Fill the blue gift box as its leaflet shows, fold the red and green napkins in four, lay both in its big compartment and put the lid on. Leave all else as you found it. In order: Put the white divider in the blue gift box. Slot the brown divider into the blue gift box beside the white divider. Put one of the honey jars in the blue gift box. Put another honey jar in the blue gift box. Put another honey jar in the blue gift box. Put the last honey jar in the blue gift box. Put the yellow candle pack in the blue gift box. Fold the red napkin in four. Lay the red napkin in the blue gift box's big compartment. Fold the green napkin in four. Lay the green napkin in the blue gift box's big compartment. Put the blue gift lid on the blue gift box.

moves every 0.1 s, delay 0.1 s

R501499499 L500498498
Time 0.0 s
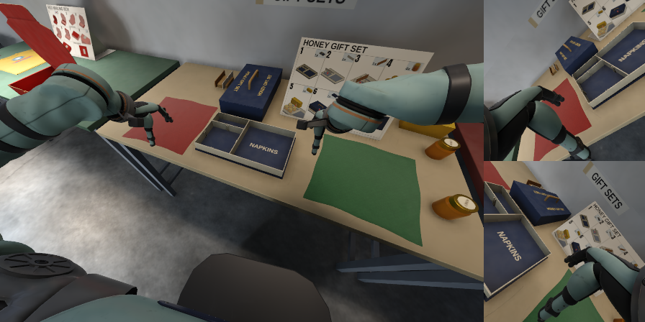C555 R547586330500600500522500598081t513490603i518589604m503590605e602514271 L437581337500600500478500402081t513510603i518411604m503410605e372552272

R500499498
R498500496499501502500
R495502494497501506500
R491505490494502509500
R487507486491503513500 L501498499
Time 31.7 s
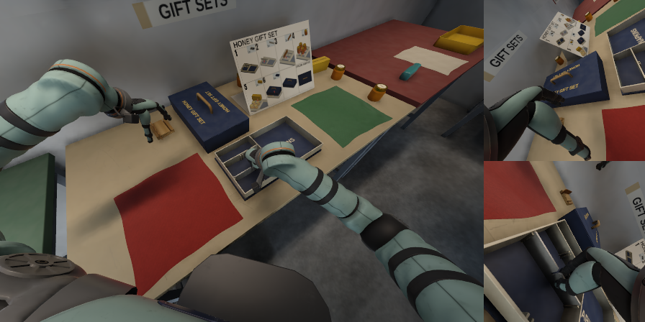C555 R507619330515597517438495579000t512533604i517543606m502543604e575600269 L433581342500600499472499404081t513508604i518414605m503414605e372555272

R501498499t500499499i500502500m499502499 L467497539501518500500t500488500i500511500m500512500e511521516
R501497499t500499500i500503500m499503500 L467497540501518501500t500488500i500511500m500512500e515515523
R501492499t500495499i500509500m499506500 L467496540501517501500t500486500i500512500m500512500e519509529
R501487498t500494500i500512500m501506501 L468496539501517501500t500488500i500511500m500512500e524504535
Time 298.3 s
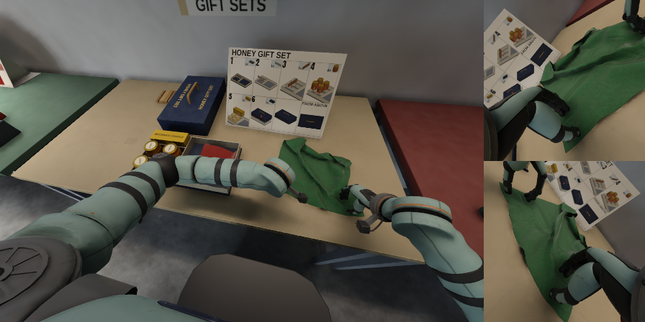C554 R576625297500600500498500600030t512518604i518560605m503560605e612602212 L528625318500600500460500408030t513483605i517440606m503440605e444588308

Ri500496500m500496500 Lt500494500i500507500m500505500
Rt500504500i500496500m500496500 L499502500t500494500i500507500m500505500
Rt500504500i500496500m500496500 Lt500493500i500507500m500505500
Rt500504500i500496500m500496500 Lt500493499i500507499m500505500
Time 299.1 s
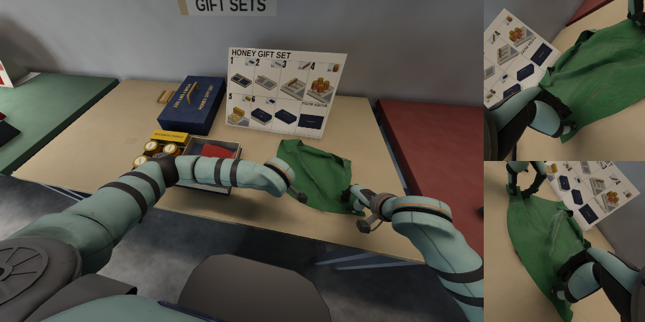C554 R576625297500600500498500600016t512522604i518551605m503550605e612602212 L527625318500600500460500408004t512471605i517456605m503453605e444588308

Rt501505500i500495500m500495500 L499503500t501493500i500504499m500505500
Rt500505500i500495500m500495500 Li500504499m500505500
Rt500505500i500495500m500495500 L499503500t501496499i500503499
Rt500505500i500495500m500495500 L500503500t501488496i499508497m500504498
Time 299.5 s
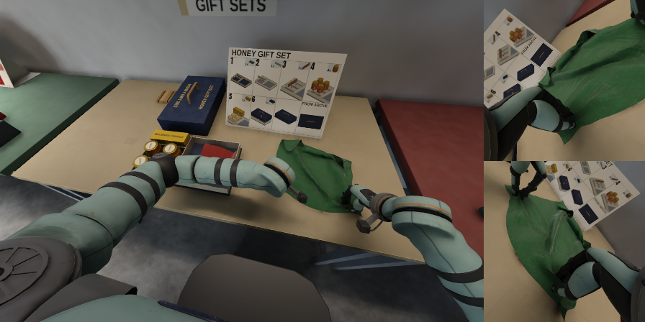C554 R577625297500600500498500600006t512526604i518546605m503544605e612602212 L527625318500600500460500408000t512468606i518457606m503457606e444588308

Rt500505500i500495499m500495500 Lt502480493i498512495m501507497
Ri500495499 L499502500t503475490i498515493m501508496
R500502500t501506498m500498499 Lt503475490
Rt502514495i499492496m501496497
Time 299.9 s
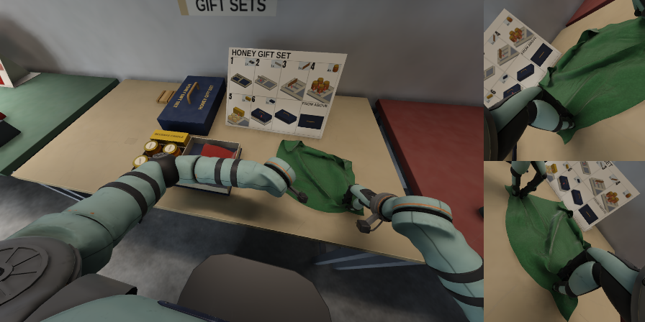C554 R576625297500600500498500600000t512528605i518542605m503540606e612602212 L528624318500600500460500408000t511468606i516458605m504459606e444588308

Rt502521492i498487494m501493496
Rt502521492 L499503499
hold
hold
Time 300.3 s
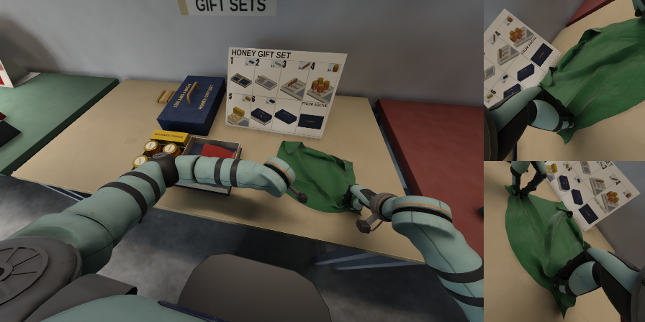C554 R576625297500600500498500600000t513531604i519540605m504539605e612602212 L527624318500600500460500408000t512468606i518459605m504459606e444588308

hold
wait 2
R499493499 L499494500
R499484499 L499485500
R500476501 L500476500
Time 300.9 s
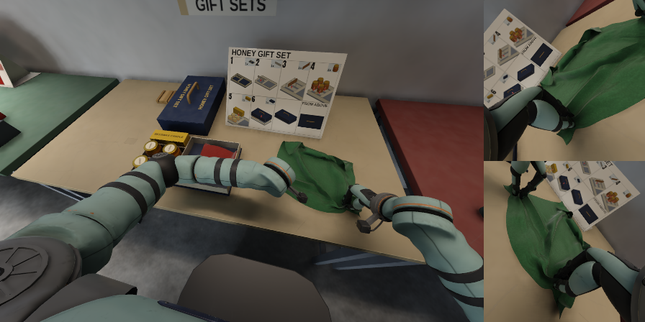C554 R576624297500600500498500600000t513531604i519540605m504539605e612602212 L527624318500600500460500408000t512468606i518459605m504459606e444588308

R500471503m500492496 L499471500500499500500
R500469505500501500500 L498470501
R501469507t502520492 L498470503500499500500
R501470509500501500500 L499470504500498500500
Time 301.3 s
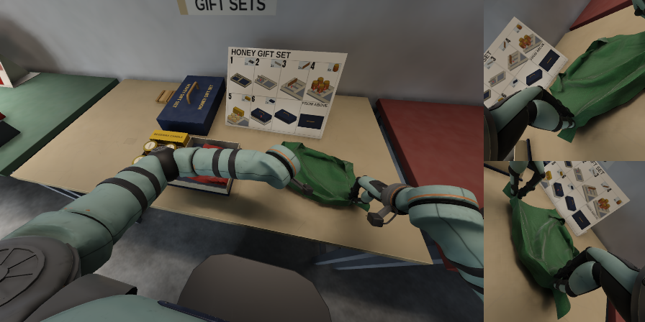C555 R577611298500600500499500600000t513531604i519540605m504539606e618594221 L527611318500600500461500408000t512468606i518459605m504459606e446582311

R501471509500501500500e508484522 L499471504
R501474507500501500500 L499475503
R500479505 L498480502500499500500
R499487502 L498488501
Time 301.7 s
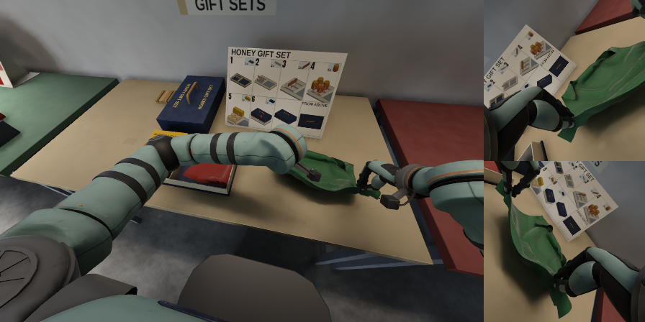C555 R578601302500600500500500600000t513531604i519540605m504539606e621589227 L527601320500600500463500407000t512468606i518459605m504459606e447577313

L499495500
hold
hold
hold
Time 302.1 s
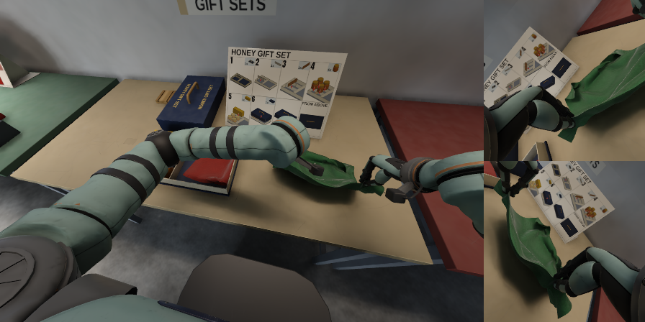C555 R578598303500600500500500600000t513531604i519540605m504539606e622586229 L527598320500600500464500407000t512468606i518459605m504459606e448575314

hold
hold
hold
R499488502500501501500 L499488501500500501500
R500477505 L499476503500499502500
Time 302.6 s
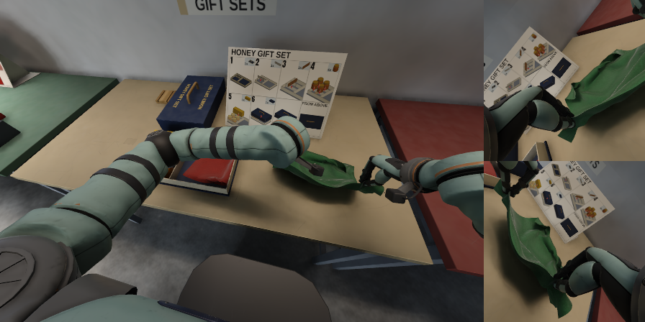C555 R578598303500600500500500600000t513531604i519540605m504539606e622586229 L527598320500600500464500407000t512468606i518459605m504459606e448575314

R500470507500501502500e506480517 L498469505501499502500
R500466508500502503500e505478518 L498466506501499502500
R500462509500502503500e506474518 L498462506501498503500
R500459509500501503500e505471518 L498459506501498503500
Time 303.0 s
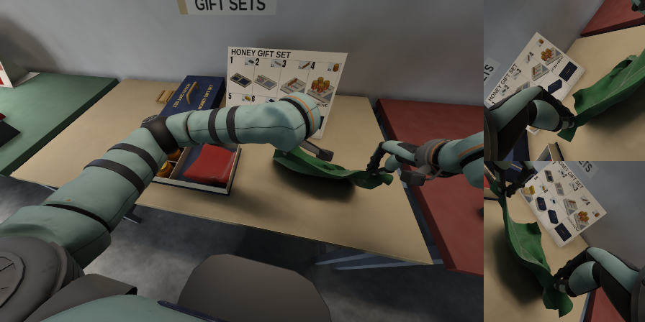C555 R578586306497600500502500600000t513531604i519540605m504539606e624577235 L527586323497600501465499406000t512468606i518459605m504459606e450564317

R500458508501501503500e504470517 L498457506501498503500
R500457508501502503500e502470516 L498457506501498503500
R500458507500502503500e500471515 L498458506501498503500
R500458506500502503500e499472514 L498458506502498503500
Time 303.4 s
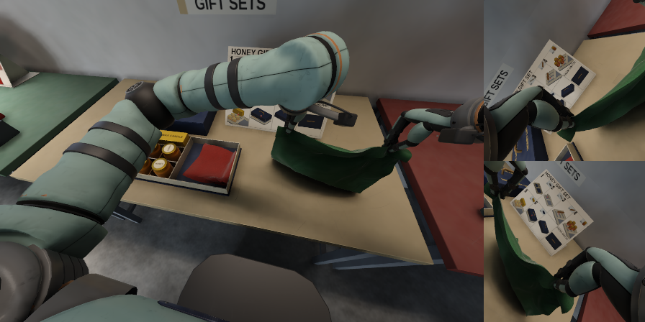C555 R578568310492600500505500600000t513531604i519540605m504539606e627563242 L526568326492600502468499405000t512468606i518459605m504459606e452546319

R499461505501501503500 L498460504502498502500e502461496
R499464505501501503500 L498464504501498502500e501462494
R499468505 L498468504501498502500e503473494
R499473503500501502500 L498473503
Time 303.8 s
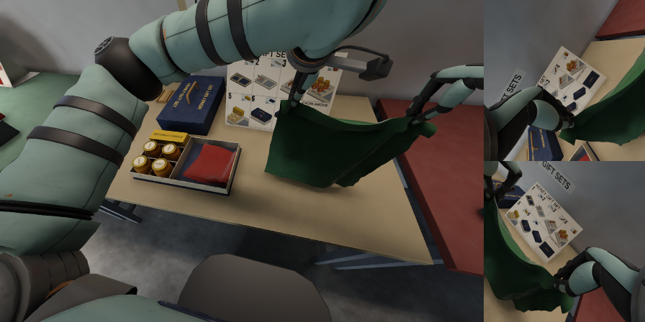C555 R578551313488599501507500600000t513531604i519540605m504539606e626551247 L526551328488599503471500404000t512468606i518458605m504459606e453528317

R499484501 L498484501
hold
hold
hold
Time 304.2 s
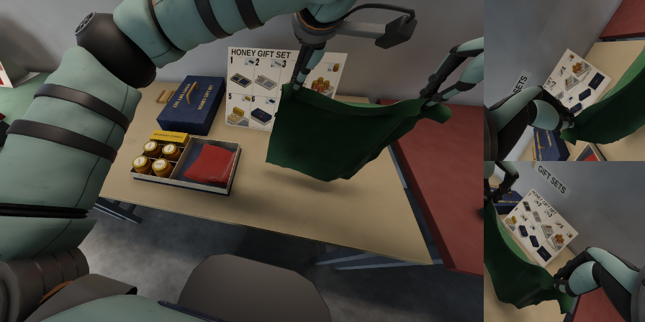C555 R579545314486599501508500600000t513531604i519540605m504539606e626546249 L526544330487599504472500404000t512468606i518458605m504459606e454523316

hold
hold
L498499499500500501500
hold
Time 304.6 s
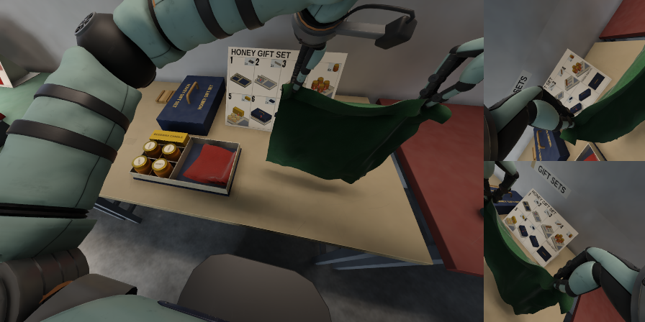C555 R579545314486599501508500600000t513531604i519540605m504539606e626546249 L526545330487599504472500404000t512468606i518458605m504459606e454523316

hold
hold
hold
hold
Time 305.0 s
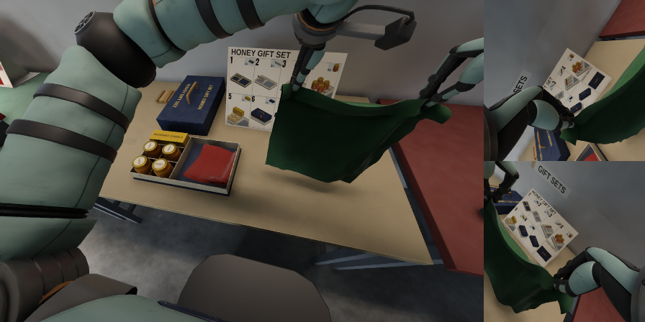C555 R579545314486599501508500600000t513531604i519540605m504539606e626546249 L525545330486599504472500404000t512468606i518458605m504459606e454523315

hold
hold
hold
hold
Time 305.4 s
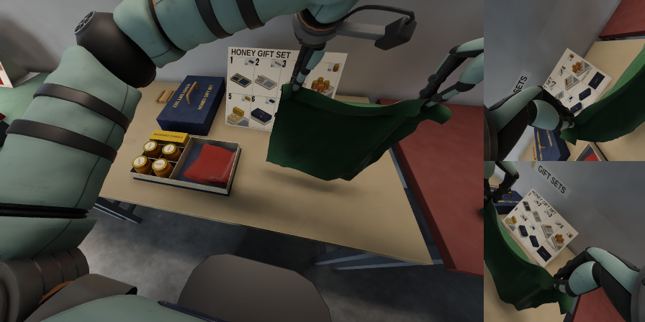C555 R579545314486599501508500600000t513531604i519540605m504539606e626546249 L525545330486599504472500404000t512468606i518458605m504459606e454523315

hold
hold
hold
R497500493500499496500 L496501492500500499500
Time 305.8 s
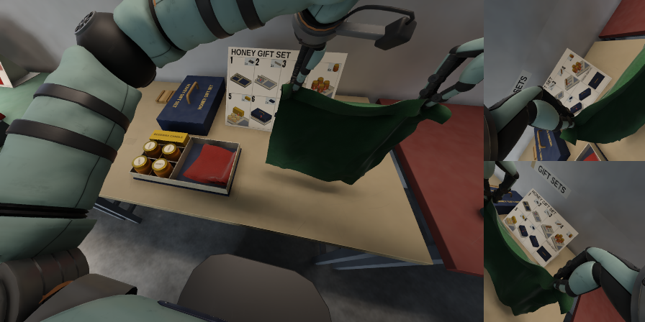C555 R579545314486599501508500600000t513531604i519540605m504539606e626546249 L525545330486599504472500404000t512468606i518458605m504459606e454523315

R495502486500498493500 L493503486
R493504481500498492500 L491503482500500498500
R492505479500497490500 L491505479499500498500
R492505478500497489500 L491506478
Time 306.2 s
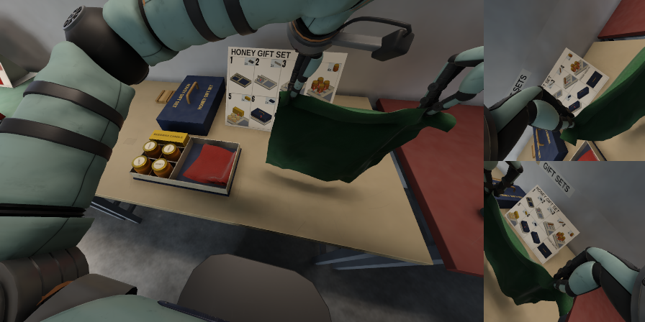C555 R577546309494600501506500600000t513531604i519540605m504539606e627544246 L523546325488599504471500404000t512468606i518458605m504459606e451521315

R492505478500497489500e502492494 L491506478499500499500e494498500
R493505478499497490500e501494496 L491505478499500498500e495499501
R493506478499497490500e501490494 L491505479499499498500
R493504481499497491500e501491496 L492504482
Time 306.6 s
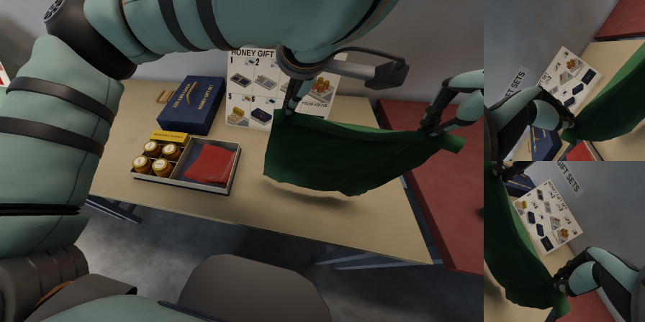C555 R575550300511599501501499600000t513531604i520540605m504539606e628540243 L520550316490599503471500404000t512468606i518458605m504459606e448519315

R494503484499498493500e501494498 L493503485499500499500
R497501491500499496500e500497499 L495502491
R498499497i496488494e500499500
L499499499500500500500
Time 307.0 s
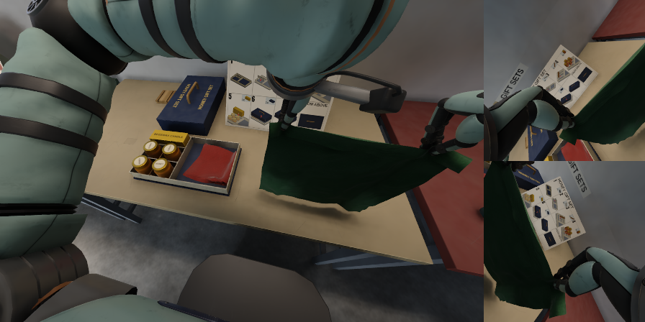C555 R574552293521598501498499600000t513531604i520540605m504539606e628536241 L518552310492600502472500404000t512468606i518459605m504459606e446517315

hold
hold
hold
hold
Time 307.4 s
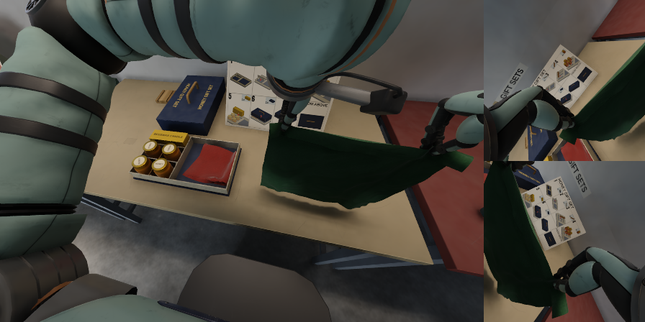C555 R574552293521598501498499600000t513531604i520540605m504539606e628535241 L518552309492600502472500404000t512468606i518459605m504459606e446517314

hold
hold
hold
hold
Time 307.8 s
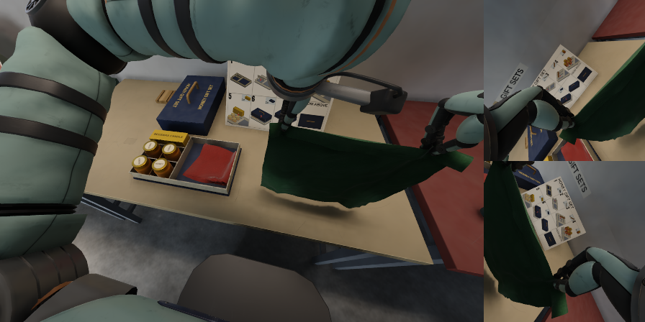C555 R574552293521598501498499600000t513531604i520540605m504539606e628535241 L518552309492600502472500404000t512468606i518459605m504459606e446517314

hold
hold
hold
R500507501499500500500 L499507502
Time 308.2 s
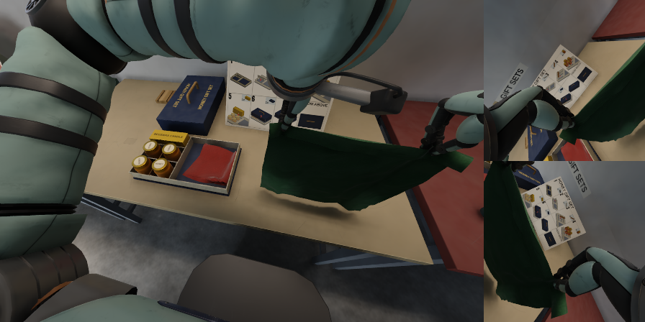C555 R574552293521598501498499600000t513531604i520540605m504539606e628535241 L518552309492600502472500404000t512468606i518459605m504459606e446517314

R501516504499500501500 L500516505
R502519510499500502500 L502519511501500501500
R504517517500501504500 L504517517501500502500
R507515522500502506500e498532508 L506515523501500502500e505529507
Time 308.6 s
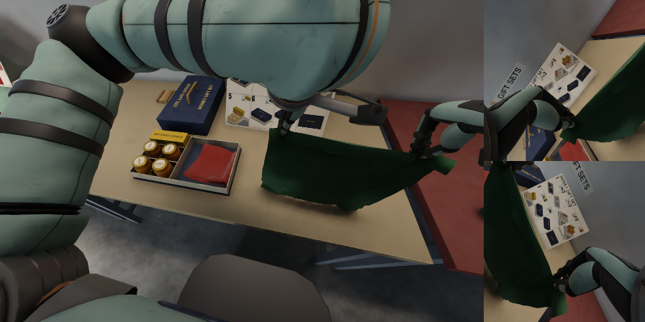C555 R574558296519598500498501600000t513531604i520540605m504539606e629541241 L519557312491600503472500404000t512468606i518459605m504459606e447522316

R508514526500503507500e496536511 L507514527501501503500
R509514529501503508500e494535510 L508514529502500503500
R509515530501503508500e493534509 L508516530502500503500
R509516530501504508500e491534510 L508517529502500504500
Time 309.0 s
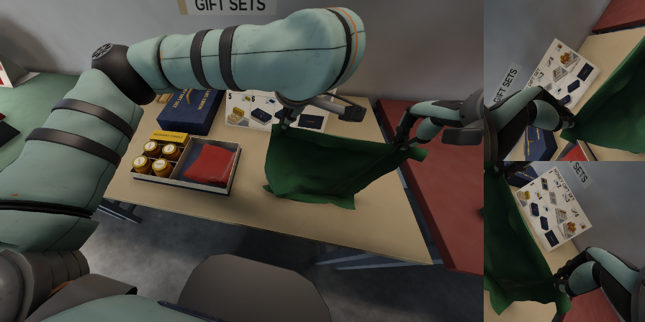C555 R578565307508600499502501600000t513531604i520540605m504539606e627555245 L522565324487599504472500404000t512468606i518458605m504459606e450534318

R509518530501504508500e489534510 L508518530502500504500
R509519529502503508500e486534510 L508519530502500505500
R509519529502503508500 L508520530502500505500
R509519529501503507500 L508519529503500504500
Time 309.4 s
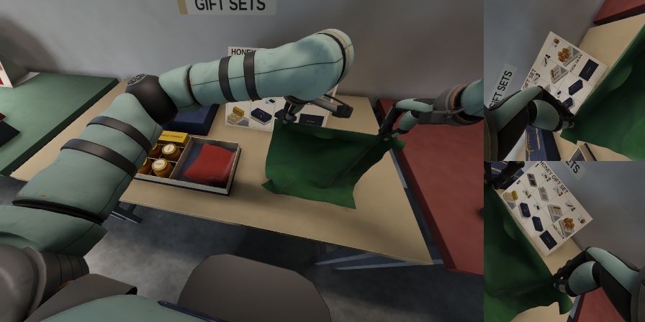C555 R582574321495600499507501600000t513531604i520540605m504539606e622568249 L526573337480598505472499404000t512468606i518458605m504459606e455546318

R508520528501503507500 L508519528503500504500
R507519526502503506500 L507519527502501504500
R507517525502502506500 L506518525502501503500
R506516523502502505500e484517510 L506517523502500503500
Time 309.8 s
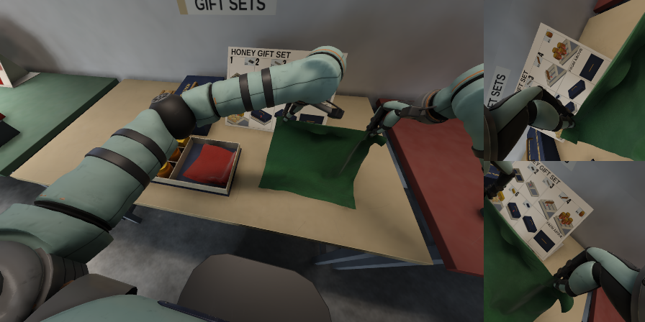C555 R586583333484599500511502599000t513531604i520540605m504539606e617578252 L530582350473596507472499404000t512468606i518458605m504459606e462554316

R506515521502502505500 L506515521502500503500
R505513519502502504500 L505513518502500502500
R504510515501502503500 L503511515502500502500
R501504508501501502500 L501505509
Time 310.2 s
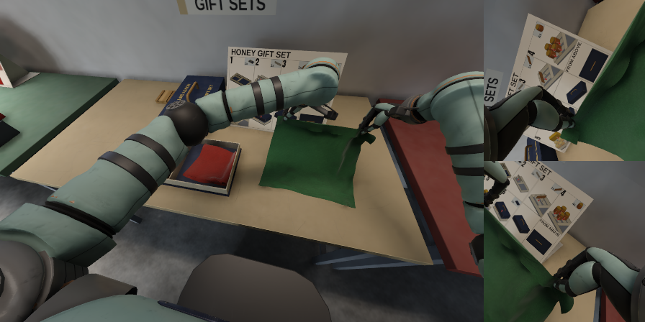C555 R589592344476597502514501599000t513531604i520540605m504539606e610584256 L533591360468594509472500404000t512468606i518459605m504459606e469556313

R499499502
hold
R499497499
hold
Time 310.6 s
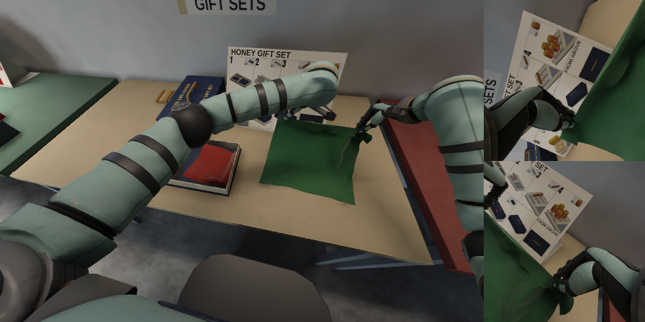C555 R589592345474597503514501599000t513531604i520540605m504539606e610584257 L534592362467594510472500404000t512468606i518459605m504459606e470556313

hold
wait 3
R499498498 L498499498
R497499492500499498500 L495500492499500498500
R494500485500499496500 L492501485499500495500
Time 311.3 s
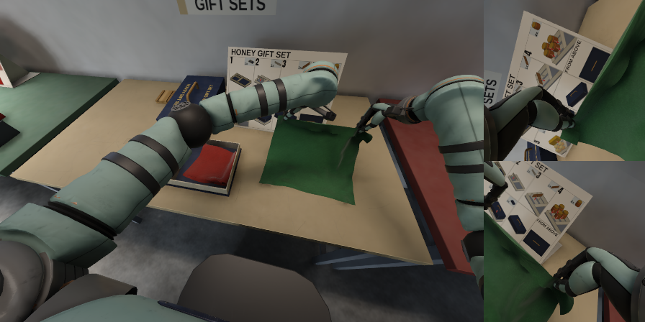C555 R589592345474597503515501599000t513531604i520540605m504539606e610584257 L534592362467594510472500404000t512468606i518459605m504459606e470556313

R492500481500499495500 L491502480498500494500
R490501478499499495500 L489504477498500494500
R490504476499499494500 L489506475498500493500
R490507475499499493500e503507487 L489507475497500493500
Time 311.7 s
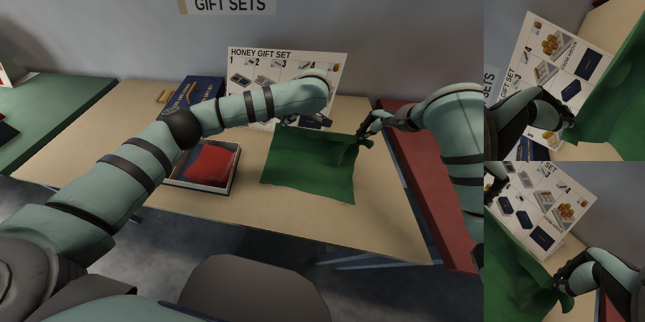C555 R587593338481598503513500599000t513531604i520540605m504539606e613586252 L531594354475597508472501404000t512468606i518459605m504459606e462561315

R491509475499499493500 L490510474497500493500
R490511474499498493500 L490512474497500493500
R490514474499498493500 L489514474497500493500
R490516475499498493500 L490516475498500493500
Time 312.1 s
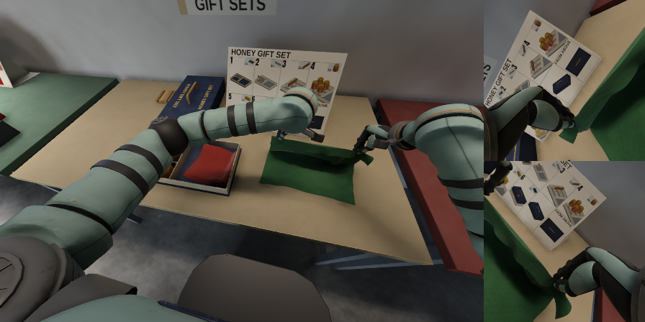C555 R583598327492600502511499599000t513531604i520540605m504539606e615589244 L527599343486599505471500404000t512468606i518459605m504459606e452567316

R490517477499498493500 L491517476498500493500
R491518477498498493500 L491518477497500492500
R491517478499498493500e497511487 L491518478497500492500
R491517480499498493500 L491518480497500493500
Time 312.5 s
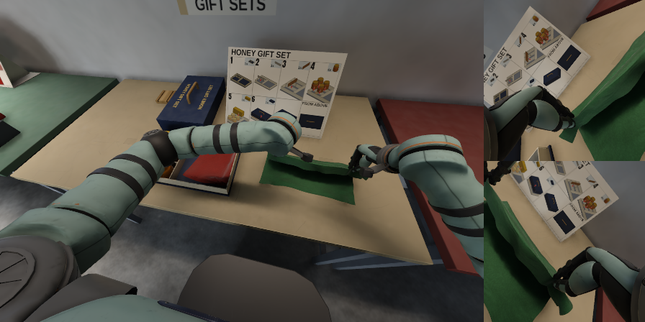C555 R579608315504600500508499600000t513531604i520540605m504539606e615593235 L524608332499600501471501404000t512468606i518459605m504459606e442578313

R493516482499498493500t502520492 L492517482497500493500
R494516484499498494500 L494515484498500493500
R494514485499498495500 L494514485498500494500
R495511488499499495500 L495511487498500495500
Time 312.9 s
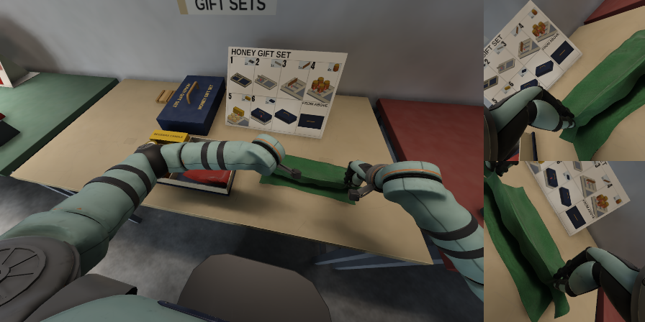C555 R577614309513599500505500600000t513531604i520540605m504539606e614596231 L521614325509600498471501404000t512468606i518459605m504459606e437583310

R497506493 L497506493499500497500
hold
hold
R499498499
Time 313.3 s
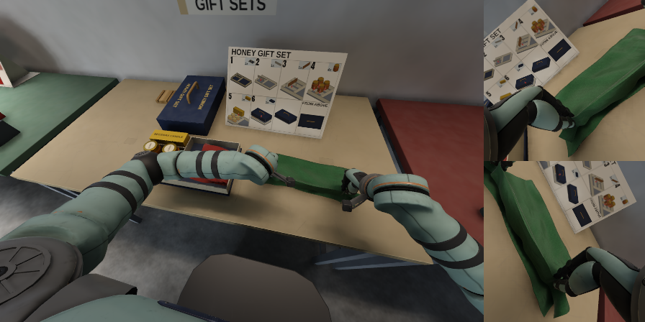C555 R576618306517598499505500600000t513531604i520540605m504539606e614598229 L521618322513599496471500404000t512468606i518459605m504459606e434587308

hold
hold
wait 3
R500501500t501517494i496491496m500495497 L500500500t502479492i499511495m500505497
R500502501t500505498i498501500m499507500 L500502501t501494496i500497500m499494499
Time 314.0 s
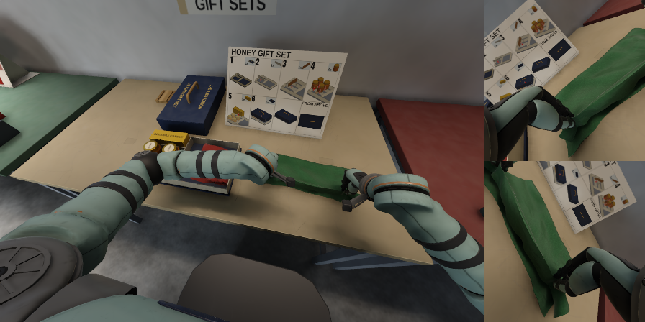C555 R576618306517599499505500600000t513531604i520540605m504539606e614598229 L521618322513599496471500404000t512468606i518459605m504459606e434587308

R500502502t500490500i499516501m499517500 L500503501t500511499i500484501m499486500
R500502502t501484500i501520500m500519500 L500502501t500517499i499481501m499478501
Rt501482500i500521499 L500500501t500519500i499482499m500483499
R499498500t500490500i500512499m500510499 Lt500511500i499490499m500491499
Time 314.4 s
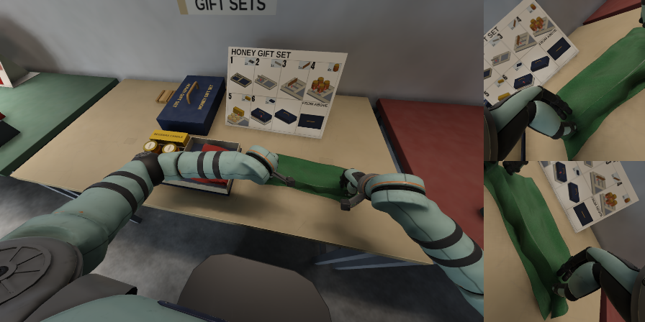C555 R576620307517598499505500600026t513519604i518558605m503557606e613598229 L521620323513599496471500404027t512480604i519442606m503440606e434587307

R499494500i500504500 L499494500t500504500
R499489499 L499489499e500493504
R499483499m500501500 L499483499e501490506
R500478499t500501500 L499478499e502489506
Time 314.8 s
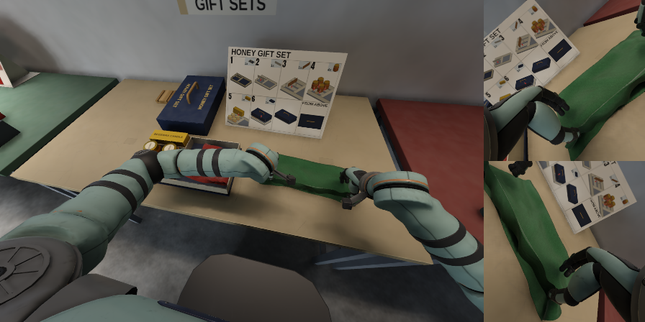C555 R576617307517598499504500600035t513515604i518563605m503562605e614597230 L521617323513599496471500404035t512484604i518437605m503437605e434586308

R500476499 L499476500e502488506
R499477499 L499477499e502489506
R499485499 L499486499e502493504
hold
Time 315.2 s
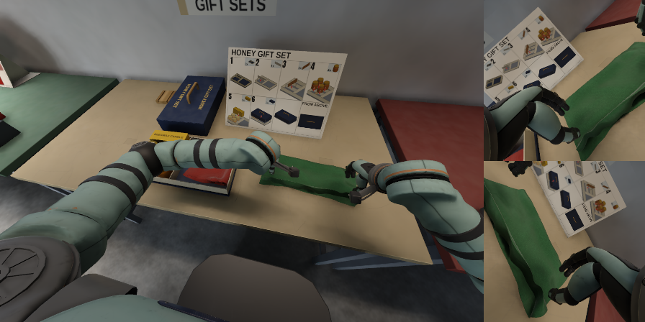C555 R576608307517598499504500600034t513516604i518562605m503562605e616593234 L521608323513599496471500404035t513484604i518437605m503437605e435581311

L500498499
hold
Rt500497500i500503500m500503500 L497498500t500502500i500498500m500497500
Rt500491500i500509500m500509500 L487498502500502500500t500508500i500492500m500492500
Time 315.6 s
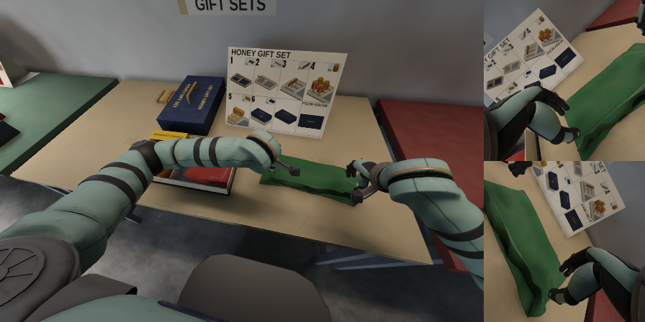C555 R577607307517599499505500600034t513516604i518562605m503562605e616593235 L521608323513599496471500404035t513484604i518437605m503437605e435580311

Rt500489500i500511500m500511500 L478498503500505500500t500511500i500490500m500489500
L481498502501510500500m500492500
R501498499 L490498501502515500500
R512498498500498500500 L500498498502518501500i500498500
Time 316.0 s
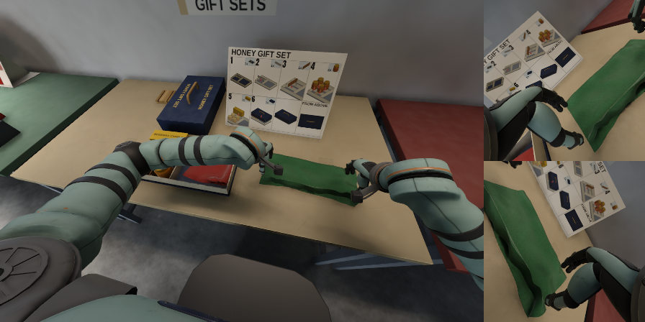C555 R577607307517599499504500600054t513506604i518573605m503573605e616593235 L514607324513599496461501408054t512494605i518428605m503427605e427580310

R522499497500495500500 L508498496501518501500
R520499500500490501500 L512498496501518501500
R512498505499485502500e504498491 L514498495502518501500
R501497510499482502500e500500501 L515498494502518500500
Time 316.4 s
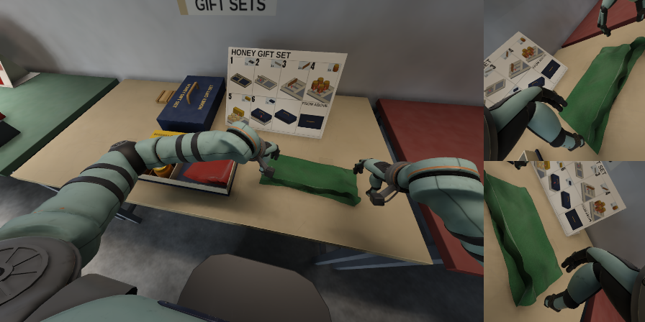C554 R584607307516599500493501600056t513505604i518574605m503574605e619591229 L517607323510599495437502422056t512495604i518427605m503427605e425579310

R493497512499482502500e498500509 L516498495501518500500
R488497513499482502500e496501514 L516497495501519500500
R486498513499482502500e494502517 L517498494502519500500
R485498513499482502500e493501519 L517498494502518501500
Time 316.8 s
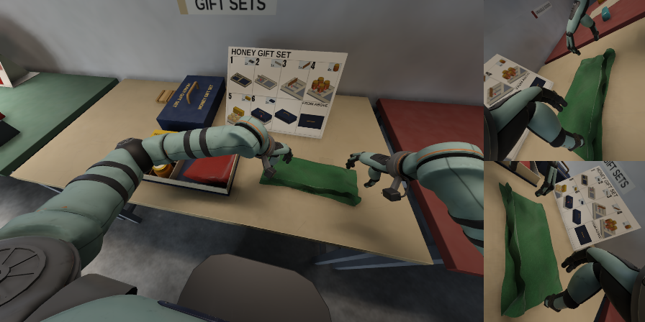C555 R581607313513599502466502594056t513505604i518574605m503574605e619590231 L525607321507600495418503443056t512495604i518426605m503427605e429578311

R484497513499481502500e493500520 L517497494502518501500
R483497513499481502500e492500522 L517498493502518500500
R483497513499482502500e491500523 L516498494501518500500
R483497514498482502500e490499523 L516498494501518501500
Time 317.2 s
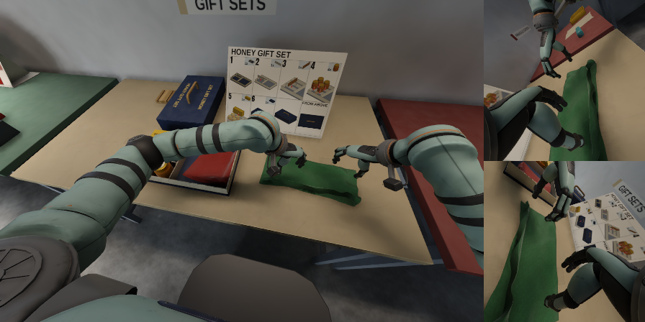C555 R574606319509600503441503580056t513505604i518574605m503574605e616590239 L533606319505600496405503468056t512495604i518426605m503427605e435577313

R483497514498482502500 L517498494502518501500
R484498513499482502500 L517498494502518500500
R484498513499482502500 L516497494502518500500
R483497514499482502500 L517497494502518501500
